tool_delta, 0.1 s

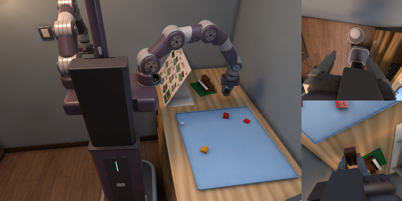R 439 783 1079, 1 97 24, -99 -2 13, 30. L -452 690 1332, 0 100 0, 100 0 3, 94. Base. Camera 886, -2 62 79, 100 4 0

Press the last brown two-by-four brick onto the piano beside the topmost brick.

R452525507495497482470 B500500500
